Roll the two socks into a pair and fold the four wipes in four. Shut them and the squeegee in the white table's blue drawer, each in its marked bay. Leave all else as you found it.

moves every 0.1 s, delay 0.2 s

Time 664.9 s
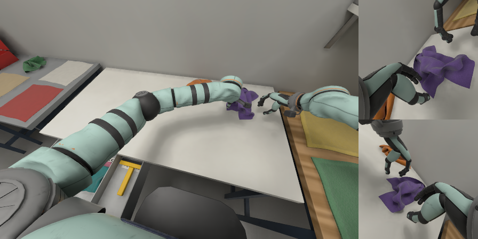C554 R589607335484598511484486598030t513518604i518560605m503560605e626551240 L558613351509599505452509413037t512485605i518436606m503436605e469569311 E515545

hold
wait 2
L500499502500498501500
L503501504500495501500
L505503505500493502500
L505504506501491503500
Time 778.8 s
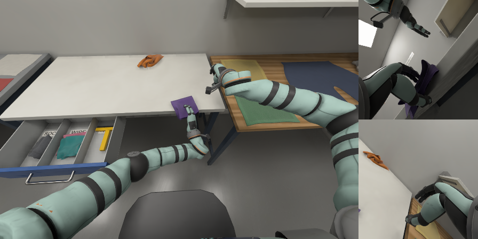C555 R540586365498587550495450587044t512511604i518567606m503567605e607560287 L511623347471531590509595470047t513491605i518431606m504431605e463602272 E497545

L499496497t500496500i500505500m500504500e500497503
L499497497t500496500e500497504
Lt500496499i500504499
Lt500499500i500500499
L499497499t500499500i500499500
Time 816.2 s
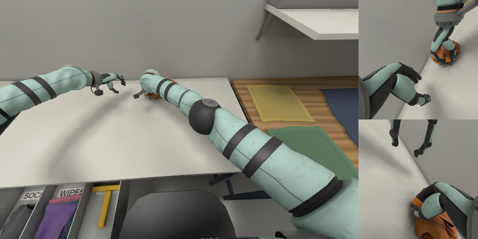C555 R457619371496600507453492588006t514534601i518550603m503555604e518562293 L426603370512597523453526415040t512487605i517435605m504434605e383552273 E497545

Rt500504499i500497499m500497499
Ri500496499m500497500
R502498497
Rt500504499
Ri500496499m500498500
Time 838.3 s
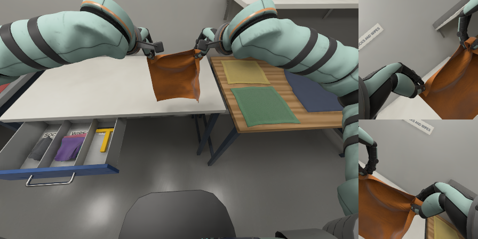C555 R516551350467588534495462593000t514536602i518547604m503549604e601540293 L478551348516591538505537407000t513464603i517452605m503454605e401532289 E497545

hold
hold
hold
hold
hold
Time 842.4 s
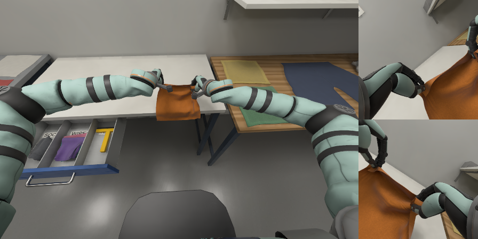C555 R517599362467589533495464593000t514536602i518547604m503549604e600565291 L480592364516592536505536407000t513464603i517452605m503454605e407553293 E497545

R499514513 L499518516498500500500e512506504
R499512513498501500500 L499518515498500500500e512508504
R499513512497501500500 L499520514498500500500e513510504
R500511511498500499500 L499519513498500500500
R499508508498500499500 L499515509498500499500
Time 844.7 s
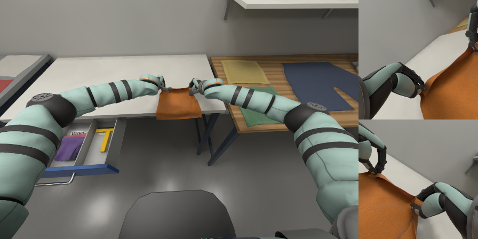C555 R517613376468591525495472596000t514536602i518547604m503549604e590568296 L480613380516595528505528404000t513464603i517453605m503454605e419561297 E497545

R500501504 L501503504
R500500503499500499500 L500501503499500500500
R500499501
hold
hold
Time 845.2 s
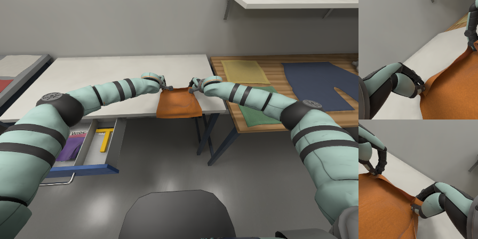C555 R517615379468592522495475597000t514536602i518547604m503549604e587567297 L480615384516595525504525403000t513464603i517452605m503454605e423561298 E497545

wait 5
Rt501516493i499488495m501495498 Lt501492497
Rt503525486i499481491m501491496 Lt501493497i500508497
Rt502519490i499485493m500493497 Lt500494498i500506498m501502499
Rt501514493i500488495m500496498 Lt500499500i500503499m501500500
Rt501511495i499490496m500497499 Lt499507501i500497500m500495500
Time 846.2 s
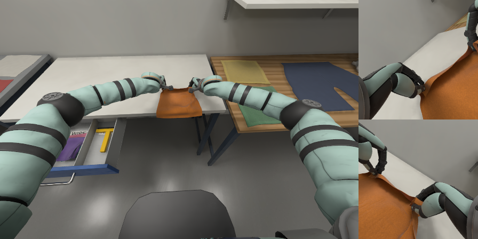C555 R517615379468592522495475597000t514537602i517548604m504548604e587567298 L480615384516595525504525403000t513464603i517453605m503454605e423561298 E497545

Rt499502499i498496498m500500501 Lt499509501i500495500m500494500
Rt498493502i499502501m500503502 Lt499509501
Rt498490503i500504501m500504502 Lt500505501m500498501
Rt498489503i499505501m500504501
Rt499494501i500503500m500502500
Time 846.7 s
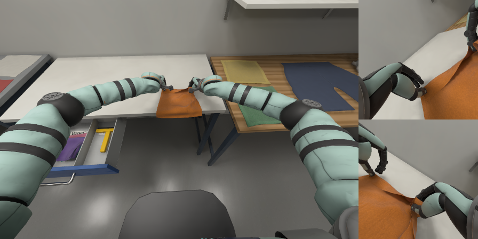C555 R517615379468592522495475597001t514535602i518548605m504549605e587567298 L480615384516595525504525403011t512472604i517449605m504448605e423561298 E497545

Rt500498500i500501500
Rt500501500i500499500m500499500
R500497499t500498500i500503500m500503500 Lt500502500i500498500m500497500
L499497499
Li500498500
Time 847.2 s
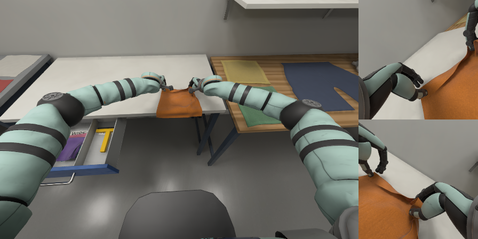C555 R517615379468592522495475597013t512526605i518552605m504552605e587567298 L480615384516595525504525403014t513474605i517448605m504448606e423561298 E497545

Rt501500500i500499500m500499500 L500498498t501500500m500500499
Rt501497500i500503500m500503500 Lt500503500i500497500m500497500
hold
Ri500503500 Lm500498500
Rt500500499i500499500m500499500 Lt500500499
Rt500498500i500501500m500501500 Lt500502500i500498500m500499500
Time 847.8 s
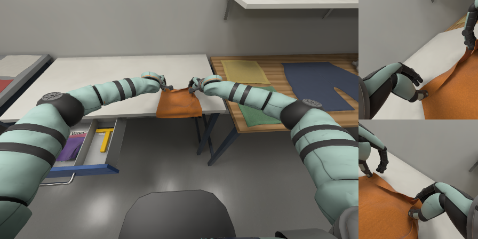C555 R517615379468592522495475597021t513523605i518556605m504556605e587567298 L480615384516595525504525403022t513478605i518444605m504443605e423561298 E497545

hold
Ri500502500m500502500
Rt500499500
hold
hold
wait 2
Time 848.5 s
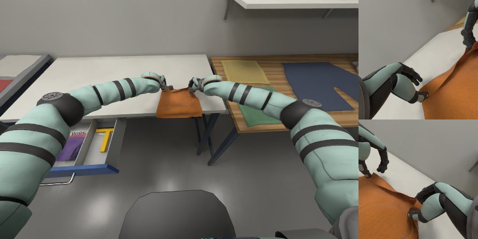C555 R517615379468592522495475597026t513520605i518558605m503559605e587567298 L480615384516595525504525403026t512480605i518441605m504442605e423561298 E497545

hold
hold
hold
R500493498t500499500i500501500m500501500 L498495499i500499500m500499500
R500488499t500498500i500502500m500502500 L496492499500499501500t500502500i500498500m500497500
R501484499501501499500t500496500i500504500m500504500 L494489499
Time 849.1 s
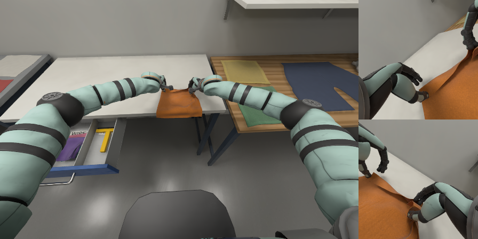C555 R517615379468592522495475597026t513520605i518559605m503559605e587567298 L480615384516595525504525403026t512480605i518441605m504442605e423561298 E497545

R502481498502501499500t500498500i500502500m500502500 L493488498500500501500
R503481499502500499500t500495500i500504500m500504500 L493487498500500502500t501503500i500498500m500498500
R504484499502500498500t500498500i500502500m500502500 L494488498m500498500
R505486496504500499500t500495500i500505500m500505500 L495488496502499502500t500504500i500496500m500497500e496492500
R506488492506500500500t500498500i500502500m500502500 L496488491504499503500t500502500i500498500m500498500
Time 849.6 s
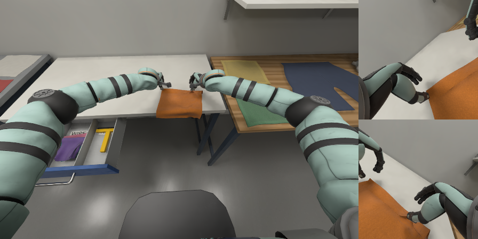C555 R518607379470592524495473596033t513517605i518562605m503562605e589563298 L477610384514596525504525403031t512482605i518439605m504439605e420558298 E497545

R508489486508500500500t500495500i500505500m500505500e515502492 L497488483506499503500t500505500i500496500m500496500
R509490479509500500500t500498500i500501500m500501500e518504488 L497488477507499503500t500502500i500498500m500498500
R509492475508500501500t500495500i500505500m500505500 L497489472507499503500t500505500i500495500m500495500
R508494473508500501500t500498500i500502500m500502500 L498491470507499503500t500502500i500498500m500498500
R506497474509500500500t500495500i500504500m500504500 L500496471507499503500t500505500i500495500m500495500
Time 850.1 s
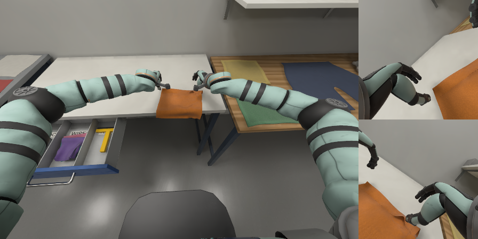C555 R522601374471589535495462592044t512511605i518567605m503568606e597563293 L475604378509594533505533406040t513487605i518434605m503434605e414555296 E497545

R503500476510500500500t500498500i500502500m500502500 L501499473508499502500t500502500i500498500m500498500
R501503476511500501500t500496500i500504500m500504500 L502501474509499502500t500505500i500495500m500495500e493511495
R501504475511500501500e508520485 L502502474510499502500t500502500i500498500m500498500
R501506474511500501500t500497500i500503500m500503500e507519484 L502503473510500502500t500504500i500496500m500496500
R501508473511500501500t501497500i500502500m500502500 L503505471510500502500
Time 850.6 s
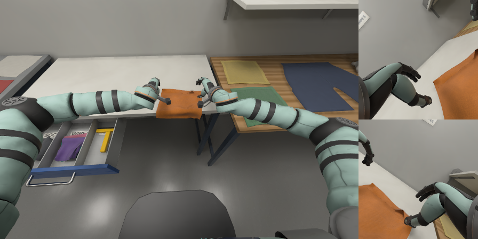C555 R525600361470581551496446584052t512507605i518572605m503572606e605572284 L475602363504588548505547412050t512492605i518429605m503429605e406560292 E497545

R501510472511500501500i500502500m500502500 L503507471510499501500t500504500i500497500m500496500
R501511473511500500500t500497500i500502500m500502500 L504508472509499501500i500497500
R500510478509500500500t500498500 L504507478507499501500t500503500e503517495
R500508485506500500500 L503506485505500501500
R500504492 L501503492503500501500
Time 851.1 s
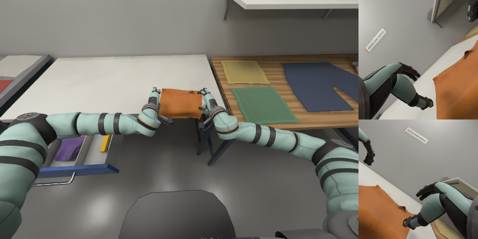C555 R526605347469568567497429571060t513503605i518576606m503576606e609584273 L476605349501577563504563423059t512496605i518425605m503424605e404571288 E497545

hold
hold
hold
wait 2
R499500492502500501500m500501500 L500500491502500500500m500499500
R499502485504500501500t500499500i500501500e501506493 L500502482505500500500i500499500
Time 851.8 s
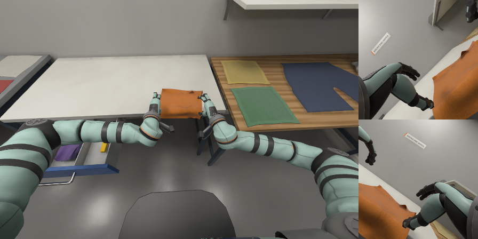C555 R526607344469565570497426567062t513502605i518576606m503576606e609588270 L477607345500574567504567426062t512498605i518423605m503424605e405575287 E497545

R499505479505500500500e502508490 L500505475508500500500
R499508476507500500500m500501500e501512486 L500508472510500501500t500501500m500499500
R499510477507500500500 L500511474511500501500
R499512480507500500500t500499500i500501500m500501500 L500512479511500500500t500501500i500499500m500499500
R499513485507500501500 L500512484510500500500
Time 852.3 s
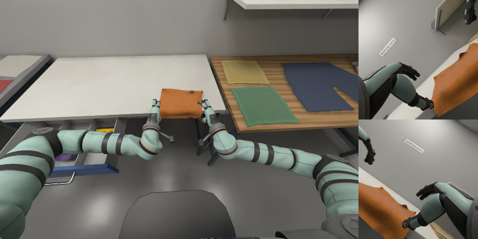C555 R526610336469559575497421561063t513501605i518577606m503577606e610592265 L477610336500566575503575434063t512498605i518423605m503423605e405582283 E497545

R499514490507500501500t500498500i500502500m500502500 L500513488510500501500t500502500i500498500m500498500e506513494
R499515494508500500500t500499500 L500515494511500501500e508511496
R500517498510500500500t500499500i500502500m500502500 L500515498511500501500i500498500m500498500e509512496
R500520501511500501500t500499500 L500517501512500501500i500499500e510513495
R499520502511500501500 L500518504512500500500t500501500i500499500m500499500e512513496
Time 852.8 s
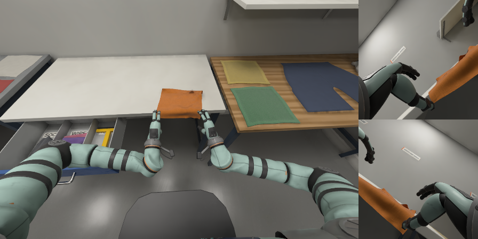C555 R525617329469547582498413549067t513499605i518579606m503579606e608599258 L477617329499550587502587450067t512501605i518421605m503421605e407591278 E497545

R499517503509500500500t500499500 L499514505509500500500e510510496
R500512503506500500500 L499509504506500501500e506508495
R500505501 L499504502
R500500499501500500500
hold
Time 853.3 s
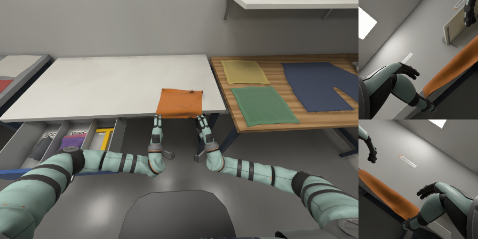C555 R525627331468532589498406533069t512498605i518580606m503580606e602605257 L477625331499533595501595467070t512502605i518420605m503420605e412598275 E497545

hold
hold
hold
R499498500 L500499500
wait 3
R500498503 L499498503
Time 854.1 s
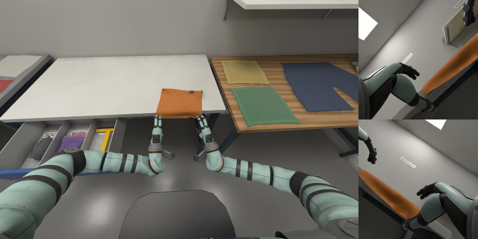C555 R525627331468531590499405532070t512498605i518580606m503580606e601605257 L477626331499533595501595467070t512502605i518420605m503420605e413598275 E497545

R500498508 L498498508
R500499513 L498498511
R500499516 L498498513e501500500
R499498516 L498498515
R499497516 L497498514
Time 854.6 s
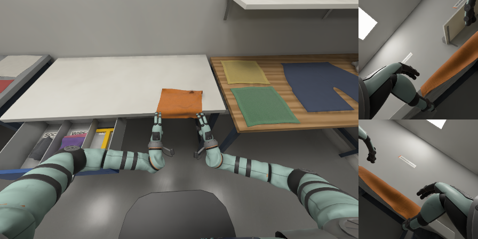C555 R525627335468531590499405532070t512498605i518580606m503580606e600605259 L476625335499533595501595468070t512502605i518420605m503420605e413597276 E497545

R500498516 L497497514
R500498515 L498497514
R500498512 L499498511
R500498508 L499498507
R500498504 L499498503
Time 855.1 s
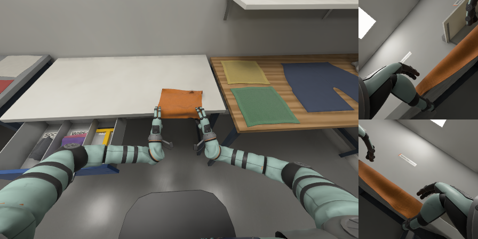C555 R525627345468531590499405532070t512498605i518580606m503580606e597604264 L475625344499533595501595468070t512502605i518420605m503420605e414596277 E497545

hold
hold
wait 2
R500498498t500501500i499499500m500499500 L500498499t501499500i500501500m500501500
Rt500504500i499498500 Lt501497500i500503500
R500497498t500501500i500499500m500498500 L500497498t500499500i500502500m500502500
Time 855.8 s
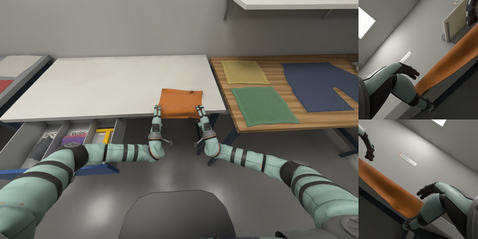C555 R525627346468531590499405532070t512498605i518580606m503580606e596604265 L475625345499533595501595467070t512502605i518420605m503420605e414595278 E497545

R500496497t500501500m500499500 L500497498t500496500i500505500m500505500
R500496497t500506501i500496501m500497500 L500497498
R500497497t500504500i500496500m500496500 L500497498i500505500m500505500
R500497497m500495500 L499497498t500497500m500504500
R500496498t500501499i500497499m500495500e501497504 Lt500497500i500505500m500505500
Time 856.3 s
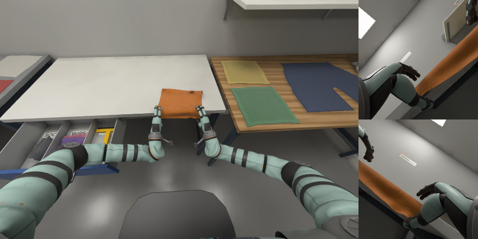C555 R525626345468531590499405532062t513503605i518577606m503577606e597603265 L475624345499533595501595467060t513498605i518425605m503425605e414595278 E497545

R499496498t500502500i500497500m500495500 L500497498t500497500
R499496497t500503500i500496500m500495500 Lt500497500i500503500m500503500
Rt500504500i500495500 Lt500497500i500502500m500502500
R500497498 L500497499t500497500
Rt500500499i500499500 Lt500500499
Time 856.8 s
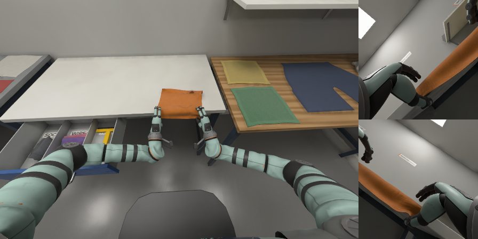C555 R525625344468531590498405532052t513506605i518571606m503570606e598603265 L475624344499533595501595467051t513494605i518431605m503430605e413595278 E497545

Rt500505500i500497500m500497500 Lt500496500i500504500m500502500
Rt500502500i500499500m500500499 L499499499t500499500i500501500m500501500
Ri500501500 Lt500498500i500499500
Ri500501500m500501500 Lm500499500
hold
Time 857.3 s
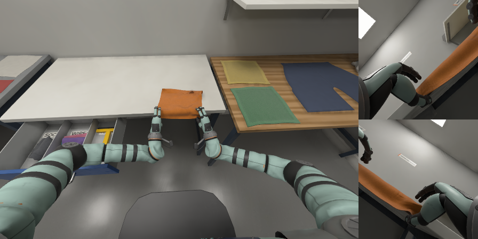C555 R525625344468531590499405532045t513510604i518567605m503568605e598602265 L475624344499533595501595467045t513491605i518433605m503432605e413595278 E497545

hold
R500498498 L500498498m500501500
R500498497t500505500i500497500m500498500 Lt500495500i500503500m500502500
R500497496t500502500i500498500 L500498498t500498500i500502500
R500496496t500503500m500499500 L500497498t500498500
R500496496t500508499i500495499m500497499 L500497497t500493499i500505499m500503499
R500496495t500504500i500495500m500495500 Lt500496500i500505500m500505500
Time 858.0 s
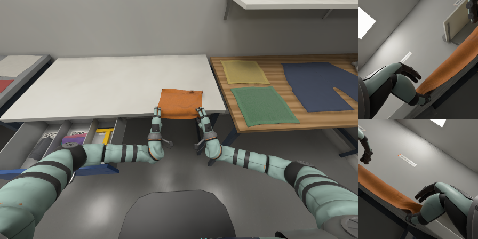C555 R525624343468531590499405532042t513513605i518567605m503567605e599602265 L475623344499533595501595467042t513487604i518433605m503433605e413595278 E497545

R500496495t500504500i500495500 L500497498t500496500i500505500m500505500
R500496495t500503500i500496500m500496500 L500497497t500497500i500504500m500505500
Ri500496500m500495500 Li500504500m500505500
R500497497i500498500m500499500 L500498498t500501500i500501500m500501500
Rt500507498i500495499m500498499 Lt500496500i500503500m500501500
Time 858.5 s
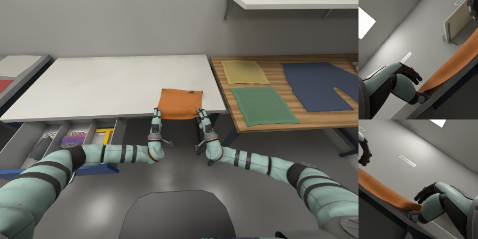C555 R525623341468531590499405532029t513519604i518560605m503561605e600602263 L475623343499533595501595467030t513482604i518440605m503439605e412595278 E497545

Rt500499500i500499500m500499500 Lt500499500i500501500m500501500
Rt500504499i500496499m500497499 Lt500498500i500502500
Rt500498501i500501501m500499501 Lt500492498i500505499m500504499
Rt500502500i500499500m500499500 Lt500499500i500501500m500501500
Rt500508499i500495499m500498500 Lt500494499i500504499m500502499
Rt500499500i500501500m500499500 Lt499503501i500497501m500499501
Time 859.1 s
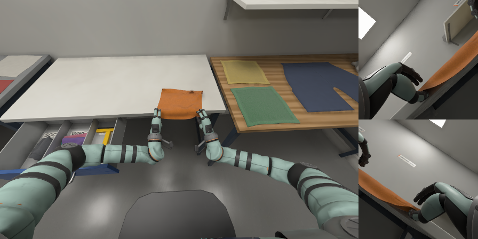C555 R525623341468531590499405532022t513523604i518556605m503558605e600602263 L475623343499533595501595467023t513478604i518444605m503442605e412595277 E497545

Rt500497501m500500501
Rm500501500
Rm500501500
Rt499500500i500499500m500499500 Lt500499500i500501500m500501500
Rt500501500i500499500 L499498499t500499500
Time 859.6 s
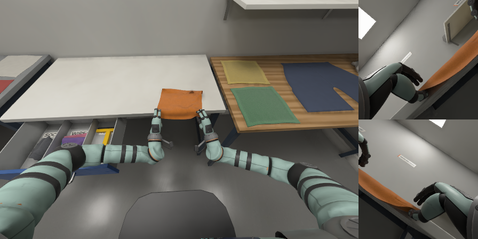C555 R525623341468531590499405532022t513522604i518557605m503557605e600602263 L475623343499533595501595467023t513478604i518443606m503442606e412595277 E497545

R500498498t500502500 Lt500498500i500503500m500503500
R500497497t500502500 L500498498t500498500m500502500
R500497497t500507498i500496499m500498499 L500497498t501493499i500505499m500503499
R499497497t500503500i500497500m500496500 L500497498t500497500i500504500m500504500
R499497497t500503500i500496500m500495500 Li500503499m500502499
R500497496i500497501 L500498498t499502500i500501500m500501500
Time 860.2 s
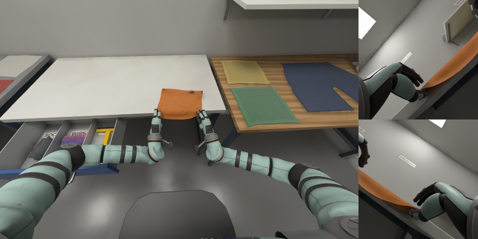C555 R525622340468531590499405532016t513526604i518554605m503556605e601602263 L475622342499533595501595467015t513474604i518447605m504446605e412595277 E497545

R501496496t500503500i500496500m500495500 L500497498t500497500i500504500m500505500
R500496497t500503500i500495500m500495500 L499497498m500504500
R500497497t500503500i500495500m500495500 L499497498t500496500i500504500m500505500e500498503
R500498497t500503500i500495500m500495500 L500498498t500496500i500505500m500505500e501498503
R500498498t500503500i500495500m500495500 L500498498t500496500i500505500m500505500
